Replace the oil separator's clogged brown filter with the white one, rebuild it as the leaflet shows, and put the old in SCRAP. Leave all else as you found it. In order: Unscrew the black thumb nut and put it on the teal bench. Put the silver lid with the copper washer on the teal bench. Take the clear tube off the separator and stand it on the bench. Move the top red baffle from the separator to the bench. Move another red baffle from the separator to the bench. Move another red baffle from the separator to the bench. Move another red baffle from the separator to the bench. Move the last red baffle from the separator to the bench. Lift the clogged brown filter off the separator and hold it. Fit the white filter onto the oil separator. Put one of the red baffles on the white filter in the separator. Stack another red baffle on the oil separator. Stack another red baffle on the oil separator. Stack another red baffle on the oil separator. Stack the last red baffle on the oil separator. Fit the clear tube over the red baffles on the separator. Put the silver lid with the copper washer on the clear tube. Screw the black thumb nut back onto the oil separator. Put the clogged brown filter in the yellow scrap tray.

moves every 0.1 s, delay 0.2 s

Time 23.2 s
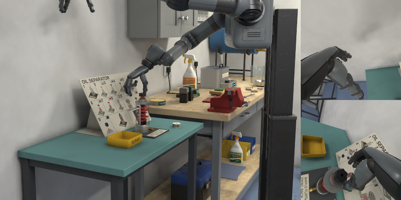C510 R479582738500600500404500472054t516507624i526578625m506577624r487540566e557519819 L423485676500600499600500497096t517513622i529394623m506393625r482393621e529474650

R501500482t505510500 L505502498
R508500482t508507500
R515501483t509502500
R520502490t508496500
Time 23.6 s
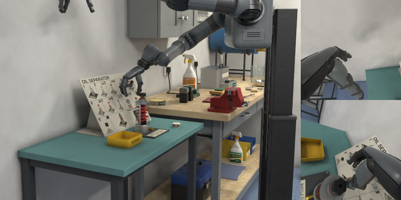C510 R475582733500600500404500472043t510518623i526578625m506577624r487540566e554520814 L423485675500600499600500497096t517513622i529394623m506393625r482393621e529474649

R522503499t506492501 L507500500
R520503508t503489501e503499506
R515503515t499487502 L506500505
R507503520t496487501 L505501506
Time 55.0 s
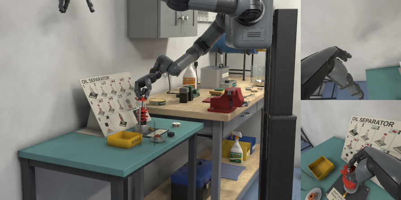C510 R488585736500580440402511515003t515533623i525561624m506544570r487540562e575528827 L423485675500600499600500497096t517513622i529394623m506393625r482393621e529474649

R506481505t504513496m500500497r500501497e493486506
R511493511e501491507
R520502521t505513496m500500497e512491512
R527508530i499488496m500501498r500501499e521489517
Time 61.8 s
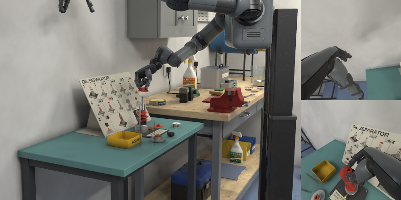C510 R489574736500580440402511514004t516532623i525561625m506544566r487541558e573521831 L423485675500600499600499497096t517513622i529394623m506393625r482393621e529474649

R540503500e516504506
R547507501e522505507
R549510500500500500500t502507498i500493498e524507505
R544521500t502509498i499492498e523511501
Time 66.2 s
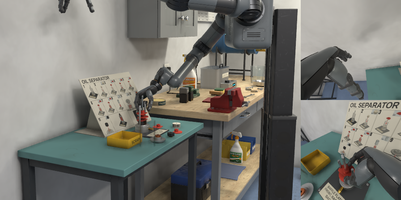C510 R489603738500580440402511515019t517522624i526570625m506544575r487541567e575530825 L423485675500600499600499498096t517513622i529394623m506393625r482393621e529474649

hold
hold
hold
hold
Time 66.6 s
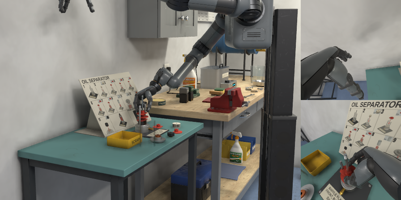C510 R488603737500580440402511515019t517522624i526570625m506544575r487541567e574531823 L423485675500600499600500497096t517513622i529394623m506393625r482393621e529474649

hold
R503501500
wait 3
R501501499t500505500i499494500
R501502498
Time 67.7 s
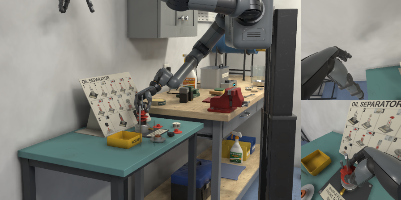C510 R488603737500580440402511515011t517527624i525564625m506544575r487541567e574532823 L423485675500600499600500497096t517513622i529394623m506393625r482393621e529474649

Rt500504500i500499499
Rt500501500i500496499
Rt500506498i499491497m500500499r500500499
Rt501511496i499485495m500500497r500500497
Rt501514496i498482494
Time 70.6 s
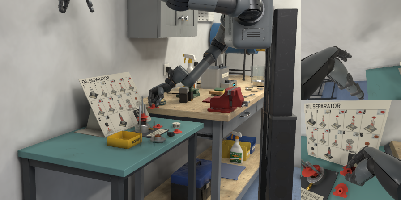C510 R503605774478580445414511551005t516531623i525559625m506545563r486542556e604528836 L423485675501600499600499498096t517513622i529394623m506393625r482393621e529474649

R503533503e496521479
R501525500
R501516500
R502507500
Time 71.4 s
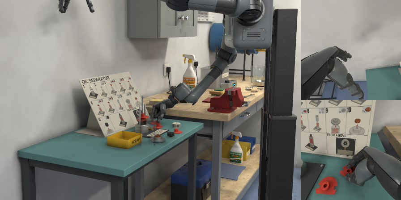C510 R505626779472580447420511559005t516531623i525559625m506545563r486542556e610541824 L423485675500600499600500497096t517513622i529394623m506393625r482393621e529474649

hold
R501502500t502507498i499492497
R502504500t500499500i500499500
Ri500501500
Rt500499500i500502500
Rt500499500i500502500
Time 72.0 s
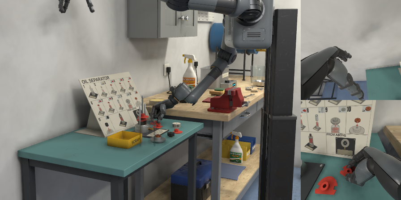C510 R505626779472580447420511559006t516530623i525559626m506545563r486542556e610541824 L423485675500600499600500497096t517513622i529394623m506393625r482393621e529474649

R501500500t500497500i500502500
R501492500t501491500i501510499m500499504r500499504
R501483498t501492500i501509499m500498507r500498506
R499479492500496500500t501496500m500499508r500498507
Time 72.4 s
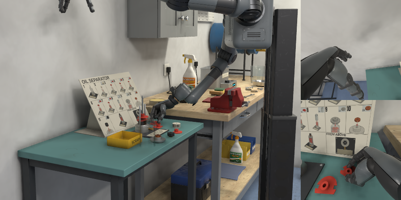C510 R505626779472580447420511559009t516528623i525562626m506545563r486542556e610541824 L423485675500600499600500497096t517513622i529394623m506393625r482393621e529474649

R496478484500492500500i500502500m500500507r500499506
R492478476500488500500t500501500m500500505r500500504e465485512
R490481469500484500500t500501500r500500503e458485509
R488481467500483500500m500500502e455485506
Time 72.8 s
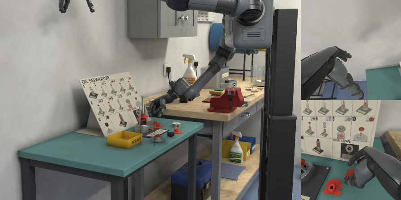C510 R504617775475580446417511554019t516521623i526571625m506544571r487540564e607536829 L423485675500600499600500497096t517513622i529394623m506393625r482393621e529474649

R489481466500483500500e454485503
R489482466500483500500e452484499
R489484465500484500500e452484494
R488491467500489500500
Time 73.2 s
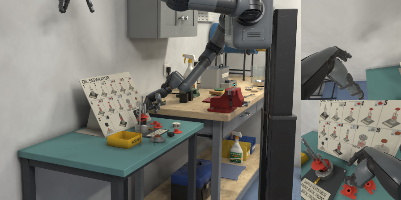C510 R499609761489580441406511532018t517522623i526570625m506543575r487540567e592530833 L423485675500600499600500498096t517513622i529394623m506393625r482393621e529474649

R488499469500493500500
R489504473
R490506476
R493507481
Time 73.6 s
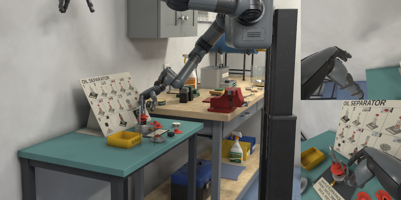C510 R493604746500580440402511515018t517522623i526570625m506544575r487540567e577527829 L423485675500600499600500498096t517513622i529394623m506393625r482393621e529474649

R495505486
R498502493
hold
hold
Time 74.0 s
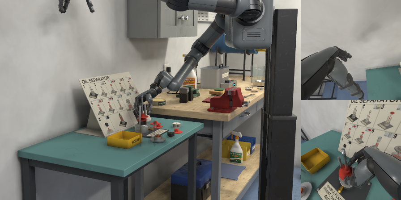C510 R489607737500580440402511514018t517522623i526570625m506544575r487540567e572531823 L423485675500600499600500498096t517513622i529394623m506393625r482393621e529474649

R502501500
Rt500502500i500497500
R502502499t500504500i499495500
Rt500504500
R502502500t500504500i499495500
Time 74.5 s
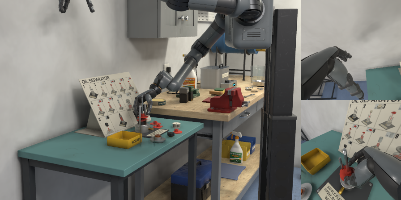C510 R488607737500580440402511515018t517522623i526570625m506544575r487540567e572531822 L423485675500600499600500497096t517513622i529394623m506393625r482393621e529474649

Rt500504500i499495500
Ri499495500
Rt500503500i499494500
Rt500504500i500499500
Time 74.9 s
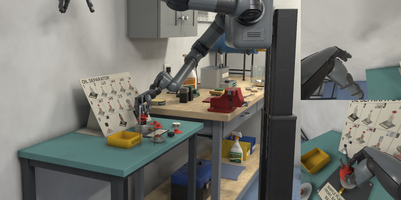C510 R488607737500580440402511515010t517527623i525564625m506544575r487540567e572531822 L423485675500600499600500497096t517513622i529394623m506393625r482393621e529474649

hold
Rt500501500i500496499
Rt500505499i499490497m500500499r500500499
Rt501510497i499484495m500500497r500500497
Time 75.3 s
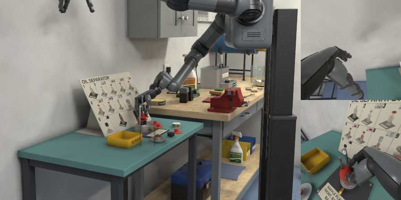C510 R488607737500580440402511515006t517530624i525562626m506544575r487540567e572531822 L423485675500600499600500497096t517513622i529394623m506393625r482393621e529474649

R502499499t501513496i498482494
R503492499i499484494m500500497r500500497
R503483500m500500497r500500497
R503474500m500500497r500500497e484480507
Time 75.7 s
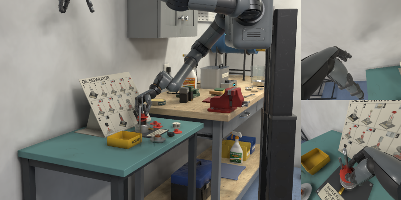C510 R488607737500580440402511515004t516531623i525560625m506544572r487540564e572531822 L423485675501600499600499497096t517513622i529394623m506393625r482393621e529474649

R503468500m500500497r500500497
R503466500
R503466499t503513496m500500497r500501497
R503466500
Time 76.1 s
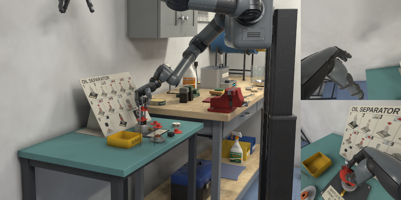C510 R488597737499580440402511515004t516531623i525560625m506544569r487540561e570524826 L423485675501600499600499497096t517513622i529394623m506393625r482393621e529474649

R503467500t504510497i499487495m500500497r500501498e486476505
R503468500t501504499i499492497m500500497r500501498
R503475502t500502500i500496499m500501498r500501499
R505485507t500504499i499495498r500501499
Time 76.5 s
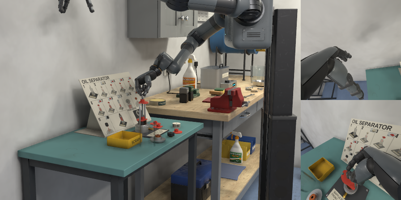C510 R488581736500580440402511515000t518539621i524551622m506544566r487541558e567515831 L423485675501600499600499498096t517513622i529394623m506393625r482393621e529474649

R507495509t499497503i500503503m500500511r500498510
Rt500499502i500502502
Rt500500502i500501502
Rt500504500i500498500
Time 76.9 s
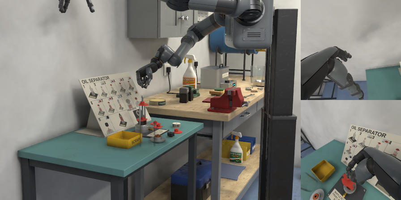C510 R490574739500580440402511515000t517538622i524551623m506544566r487541558e568509835 L423485675500600499600500497096t517513622i529394623m506393625r482393621e529474649

R502500500t500497500i501507500
R502501500t500490500i501512500
Rt500484500i502517500
R502502500i501513500
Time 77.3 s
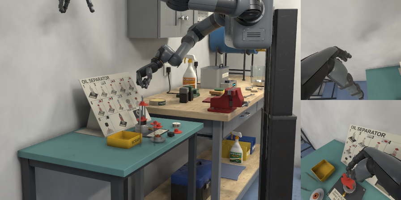C510 R490574739500580440402511515000t517538624i524552625m506544575r487540567e568509835 L423485675500600499600499497096t517513622i529394623m506393625r482393621e529474649

R501503499
R498509494
R497516491
R498521493
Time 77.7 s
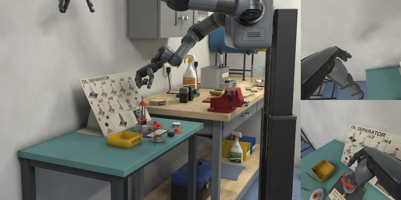C510 R490574739500580440402511515017t517523624i526569625m506544575r487540567e568509835 L423485675500600499600500497096t517513622i529394623m506393625r482393621e529474649

R499523497
R501524500
R502522501
R502519500
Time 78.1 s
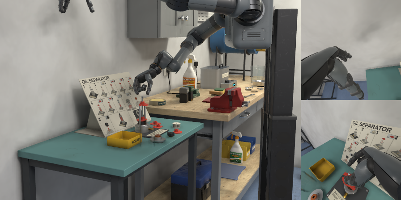C510 R488583736500580440402511515018t517523624i526570625m506544575r487540567e567516831 L423485675500600499600499498096t517513622i529394623m506393625r482393621e529474649

R502515500e493507490
R502508500
R501503500
hold
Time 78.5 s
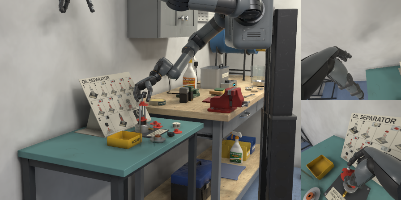C510 R488591736500580440402511515018t517523624i526570625m506544575r487540567e568521828 L423485675500600499600500498096t517513622i529394623m506393625r482393621e529474649

hold
R503502501t500505500i500497500
R503503501t500506500
Ri499496500
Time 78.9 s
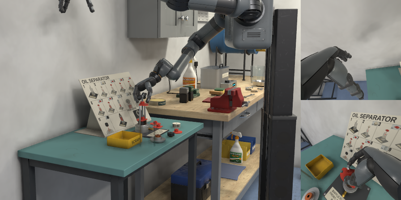C510 R488592736500580440402511515018t517523624i526570625m506544575r487540567e568521828 L423485675500600499600500497096t517513622i529394623m506393625r482393621e529474649

Rt500505500i499496500
Rt500504500
Rt500504500i499496500
Rt500504500i499496500
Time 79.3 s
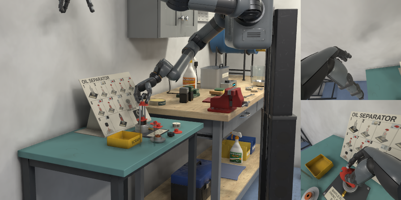C510 R488592737500580440402511515009t517529624i525565625m506544575r487540567e569522828 L423485675500600499600500497096t517513622i529394623m506393625r482393621e529474649

Rt500499500i500498500
Rt501505499i500496499m500500499r500500499
Rt501510497i499491497m500500497r500500497
Rt502515495i499488495
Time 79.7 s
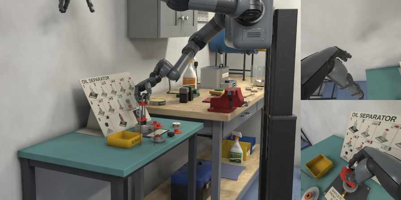C510 R488592737500580440402511515007t516530624i525563625m506544575r487540567e569522828 L423485675500600499600500497096t517513622i529394623m506393625r482393621e529474649

R502499500m500500497r500500497
R502492500t502514496i499487496m500500497r500500497
R502483500m500500497r500500497
R502475500m500500497r500500497
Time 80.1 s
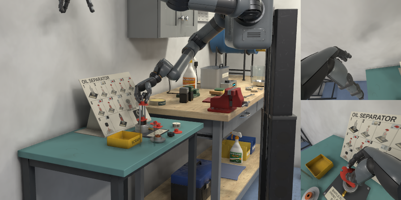C510 R488591737500580440402511515003t516533623i525562624m506544572r487540563e569521828 L423485675500600499600500497096t517513622i529394623m506393625r482393621e529474649

R502470500t503514496m500500497r500500497
R502469500e487477504
R503474501i499487495m500500497r500501498
R506485506
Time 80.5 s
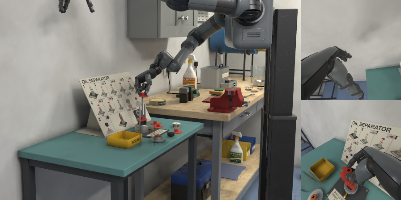C510 R488580737500580440402511515003t515533623i525562625m506544568r487540560e568516831 L423485675500600499600500497096t517513622i529394623m506393625r482393621e529474649

R510495513t504513496m500500497r500501498
R517502526
R524508537
R527516542m500501499r500502499
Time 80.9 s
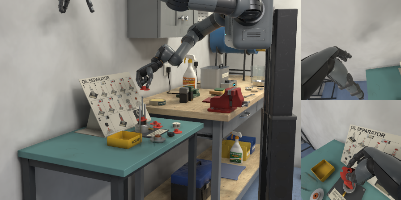C510 R491573741500580440402511515003t515533623i525561624m506544565r487541558e569509835 L423485675501600499600499498096t517513622i529394623m506393625r482393621e529474649

R528524542
R526531539e524501508
R523536536e521507504
R522538535
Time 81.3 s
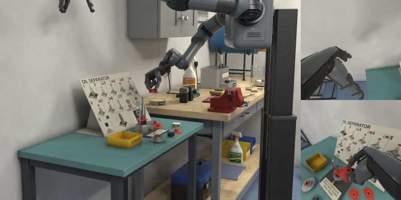C510 R502581759500580440402511515004t516533623i525561624m506545563r486543556e584505844 L423485675500600499600500497096t517513622i529394623m506393625r482393621e529474649

R523539536
R524538536
R524538536
R523538533
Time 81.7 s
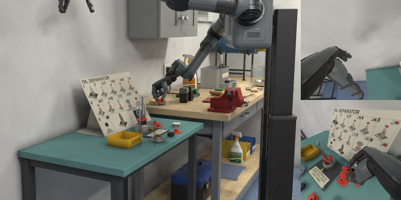C510 R511597775500580441402511514004t516533623i525561624m506545563r486543556e598510845 L423485675501600499600499497096t517513622i529394623m506393625r482393621e529474649

R520539528
R513539517
R506538507
R503530501
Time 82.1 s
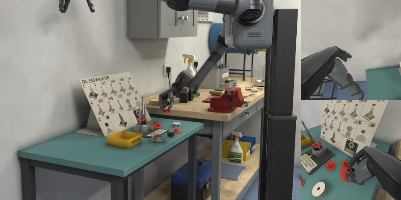C510 R520614788500580440402511514004t516533623i525561624m506545563r486543556e611519842 L423485675500600499600500497096t517513622i529394623m506393625r482393621e529474649

R502519499
R501509500
R502503500
hold
